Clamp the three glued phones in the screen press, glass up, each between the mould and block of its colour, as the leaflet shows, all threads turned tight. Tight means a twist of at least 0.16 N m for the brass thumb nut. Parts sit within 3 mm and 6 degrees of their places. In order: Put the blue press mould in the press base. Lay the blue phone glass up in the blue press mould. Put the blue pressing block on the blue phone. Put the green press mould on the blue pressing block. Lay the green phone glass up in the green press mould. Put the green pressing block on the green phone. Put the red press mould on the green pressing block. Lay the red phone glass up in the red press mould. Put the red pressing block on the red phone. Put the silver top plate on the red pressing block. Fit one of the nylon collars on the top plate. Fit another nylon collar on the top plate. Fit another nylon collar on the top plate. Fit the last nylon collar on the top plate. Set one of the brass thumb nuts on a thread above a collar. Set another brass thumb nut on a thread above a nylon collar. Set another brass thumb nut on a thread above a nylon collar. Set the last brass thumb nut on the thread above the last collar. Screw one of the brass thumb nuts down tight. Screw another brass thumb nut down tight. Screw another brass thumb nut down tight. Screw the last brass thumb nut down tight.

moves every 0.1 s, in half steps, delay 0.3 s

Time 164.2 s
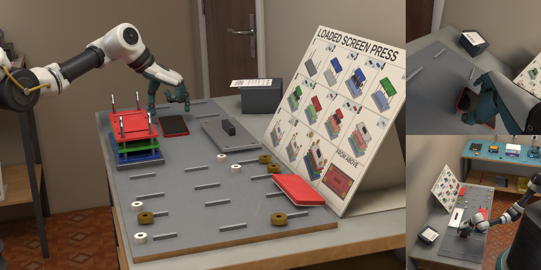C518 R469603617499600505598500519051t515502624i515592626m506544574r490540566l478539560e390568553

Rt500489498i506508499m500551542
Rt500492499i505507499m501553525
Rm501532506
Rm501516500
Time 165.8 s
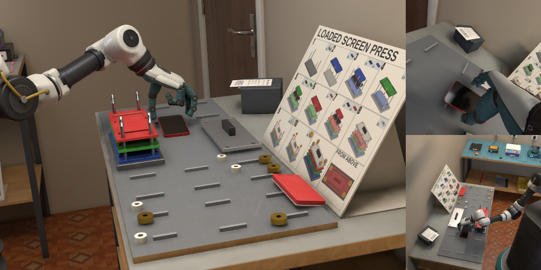C518 R471603607499600506598500519073t515503625i524589626m506593625r490540566l478539559e391571546

Rl500500501
hold
hold
R496504500r500500499
R496514500
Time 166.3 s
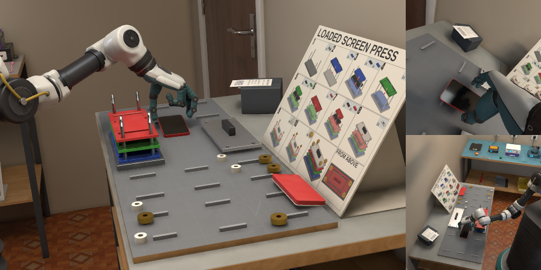C518 R471603605499600505598500519074t515502625i524591626m506591625r490540567l479539560e391572543

R497522501500498500500
R499524502
R498522499
R497514501
R496506500
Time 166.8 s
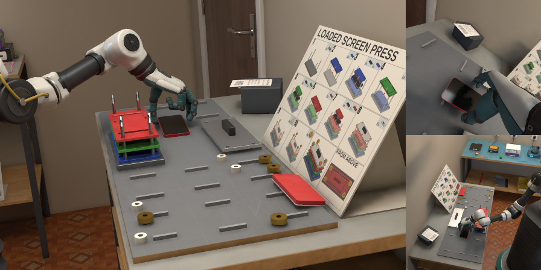C518 R471606605499600505598500520074t515502625i524591626m506591625r490540566l479539560e391572543

hold
hold
hold
hold
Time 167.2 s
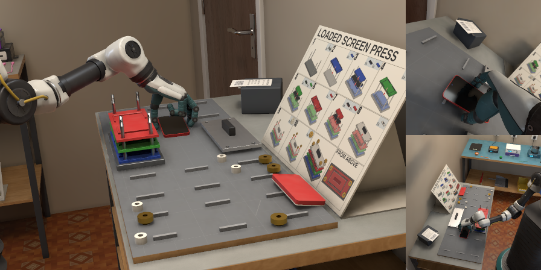C518 R471610606499600505598500520074t515502625i524591626m506591625r490540566l479539560e390572543

R497502501t500509499i500490499m500488500
hold
Rt500510499i500490499m500488500
Rt501502500i500499500m500501500
Rt501507500i499497500m500499500r500500498l500500498
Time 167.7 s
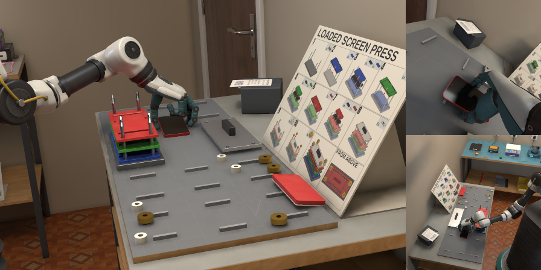C518 R472610606499600506598499520065t515506625i524585625m506588625r490540566l479539560e390572543

Rt501513500i499494500m500496500r500500497l501500497
Rt501514500i499493500m500495500r500500497
Rt501514500i500490500m500492500r500500497l501501497
Rt501513499m500492499r500500497
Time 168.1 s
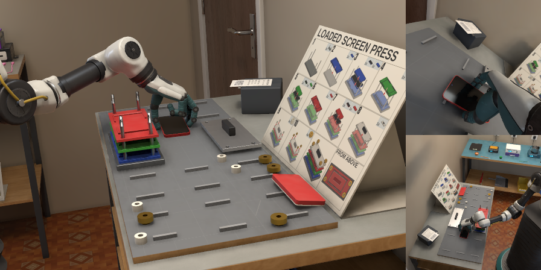C518 R472610606500600506598499520063t515508624i524585625m506586625r490540565l479539559e390572543

R494492498r500500497l500500498
R494476498r500500497l500500498
R497450501
R497426501t502515499r500501497l500501498
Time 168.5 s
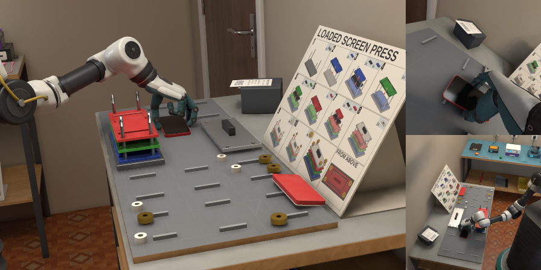C518 R472610606499600506598500520062t515509624i524585625m506586625r490540561l479540555e390572543

R498406499
R497394497
R488394482i499491499r499501499l500501499
R476406462498498499500
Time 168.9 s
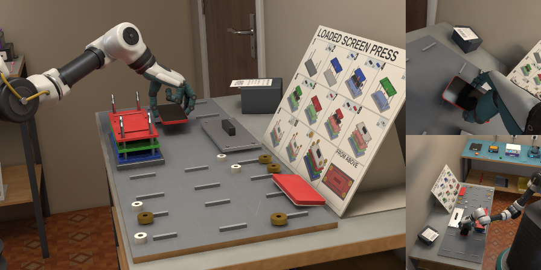C518 R471599606499600506598500520062t515508624i524584626m506585625r490541558l479540553e391572544

R463434438496498499500
R453462419496498499500t501515499m500495500r500502499l500500499
R447484407496496500500
R446492405494496500500
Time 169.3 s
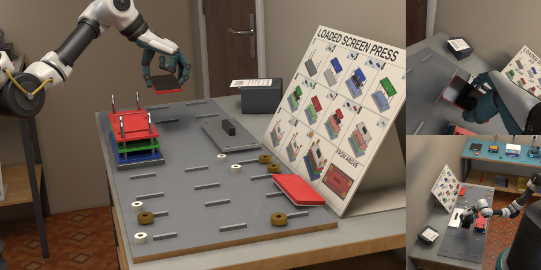C518 R468579600499600505598500521062t515508624i524584625m506585625r490542557l478542552e394570545

R446498405
R447504412496498500500
R458526432496496500500
R472548457
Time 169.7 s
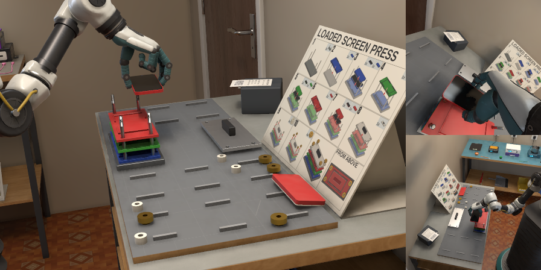C518 R458576581500600502597499523062t515508624i524584625m506585625r490543556l478541551e391575530

R487550480
R495534496
R499516502
hold
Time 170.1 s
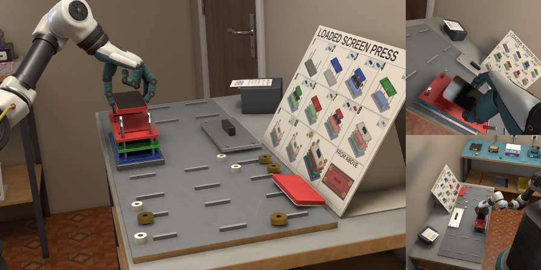C518 R451583567500600500597500524062t515508624i524584625m506585625r490543556l478541551e386578510

hold
hold
hold
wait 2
R499498504
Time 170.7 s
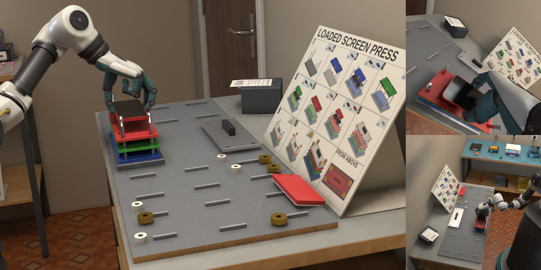C518 R451587567500600500597500524062t515508624i524584625m506585625r490543556l478541551e384578507

hold
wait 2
R499504504498500499500
R499512504496500499500
R499518504
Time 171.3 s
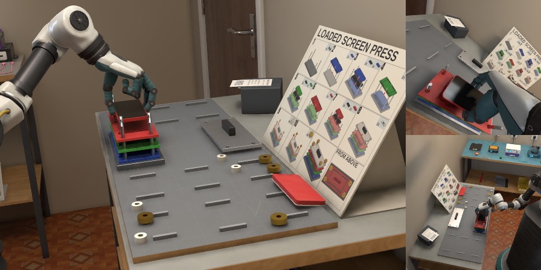C518 R451587567500600500597500524062t515508624i524584625m506585625r490543556l478541551e384578507

R499522502496500499500
R499520502
R499514502
hold
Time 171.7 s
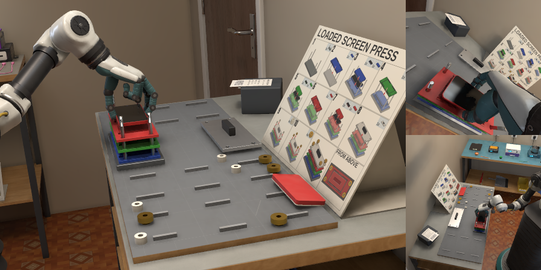C518 R451590568501600498597500524062t515508624i524584625m506585625r490543556l478541551e382579508

hold
hold
hold
hold
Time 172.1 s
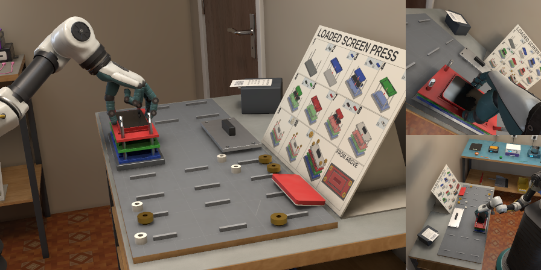C518 R451593568501600498597500524062t515508624i524584625m506584625r490543556l478541551e380579508

Rt500508500i499496500m500497500
Rt501500500i500500501m500499500
Rt500498500i500502500m500502500
Rt500496500i500504500m500505500
Rt500494500i500509500m500508500r500499502l500499501
Rt500495500i500509500m500508500r500496504l501497503
Rt500498500m500506500r500499505l501498505
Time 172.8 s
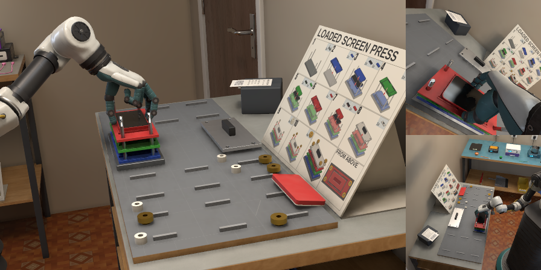C518 R451593568501600498597499524065t515505624i524585625m506586625r490543556l478541551e380579508

Ri500500499m500505500r500499503
R499494502i500498500m500499500r500501504
R497488501t500504500m500497500r500499505l500500504
R497476501t500501500m500498500
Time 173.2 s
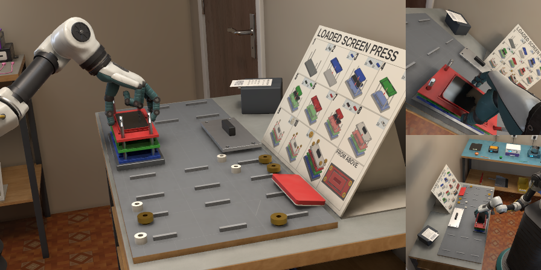C518 R451593568501600497597500524079t515501624i524595625m506594625r490541560l478539555e380579508

R499464502m500499500r500500502
R500446500t500498500r500500501
R503428499
R515430489
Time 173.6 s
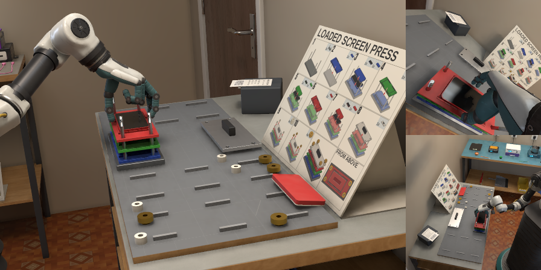C518 R451590568501600497597500524075t515503624i524592625m506593625r490540565l478539559e381579508

R533454472
R544476460
R544486460
R538492466
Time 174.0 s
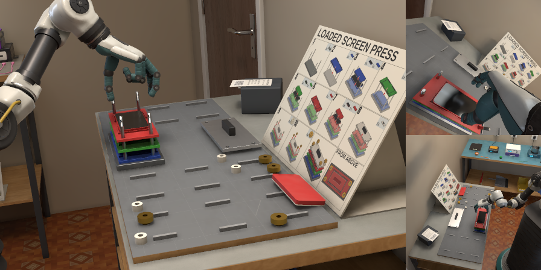C518 R454577566501600498597499524076t515501624i524592625m506592625r490540566l478539559e390576509

R532496470
R527496476
R521496485
R510498496
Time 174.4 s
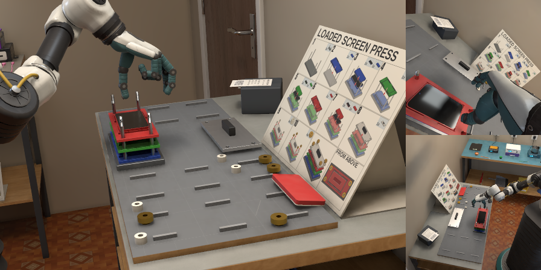C518 R463576557501600497597500524076t515501624i524592625m506592625r490540566l478539559e409561486

hold
hold
R500498504500500500500
hold
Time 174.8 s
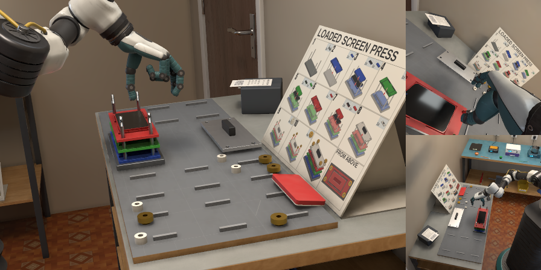C518 R467576554501600498597500524076t515501624i524592625m506592625r490540566l478539559e422537471

R499498504
hold
hold
hold
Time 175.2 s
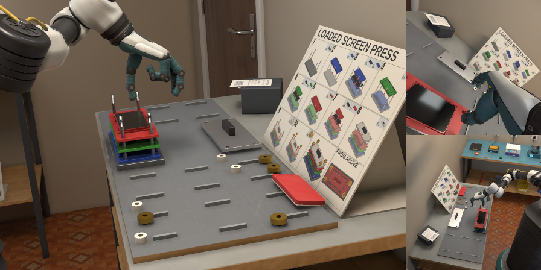C518 R467575554501600498597500524076t515501624i524592625m506592625r490540566l478539559e422535470

hold
hold
R500498506
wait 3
B500499500
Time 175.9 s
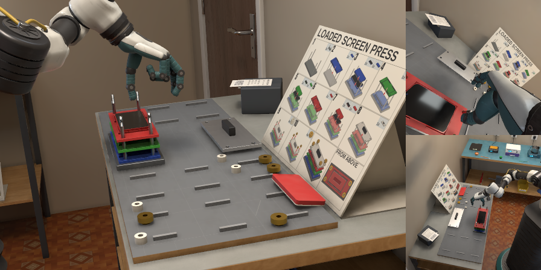C518 R467575554501600498597500524076t515501624i524592625m506592625r490540566l478539559e422537471

B498496498
B495490494
R500500500 B491484490
B488478486
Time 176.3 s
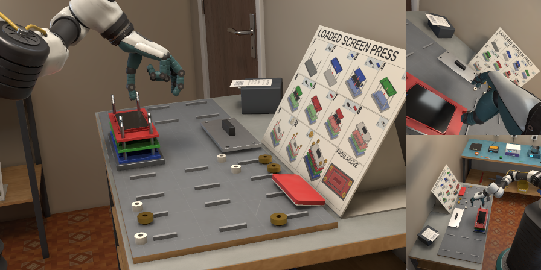C518 R467575554501600498597500524076t515501624i524592625m506592625r490540566l478539559e421538471

B485473483
B484470482
B482468480
B481466479
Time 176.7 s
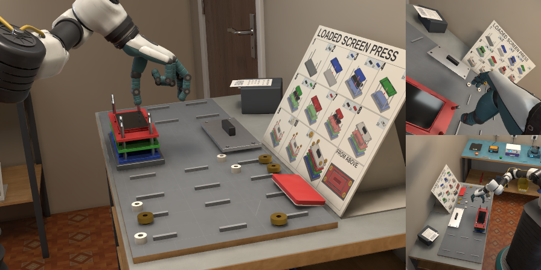C518 R472576542501600497598500521076t515501624i524592625m506592625r490540566l478539559e423538462

B481466479
B482467479
B483469480
B485471482
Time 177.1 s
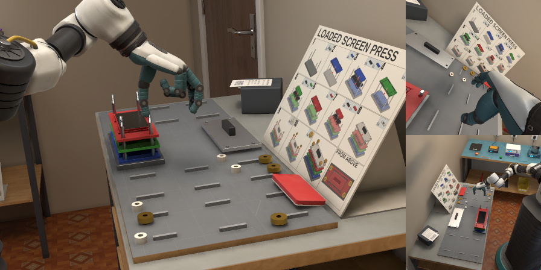C518 R478576517501600498599500515076t515501624i524592625m506592625r490540566l478539559e424538442

B487475485
B489480488
B492486491
B496493495
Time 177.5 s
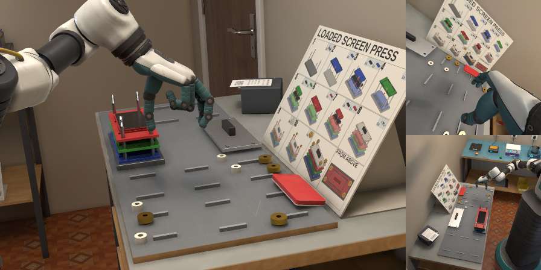C518 R483576495500600498600500509076t515501624i524592625m506592625r490540566l478539559e425538422

hold
hold
hold
hold
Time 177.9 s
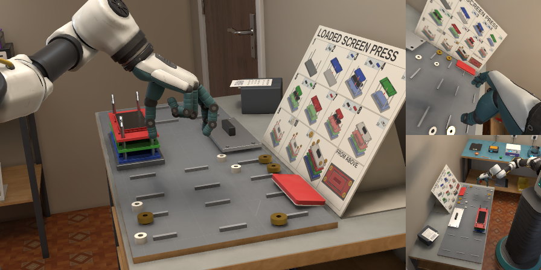C518 R484575485500600498600500507076t515501624i524592625m506592625r490540566l478539559e424539413

hold
hold
hold
hold
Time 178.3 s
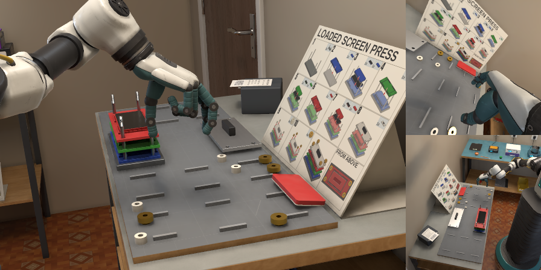C518 R484576487500600497600500507076t515501624i524592625m506592625r490540566l478539559e424538413

hold
hold
R512498507499498502500t500505500i500496500m500495500
R529498509i500495500
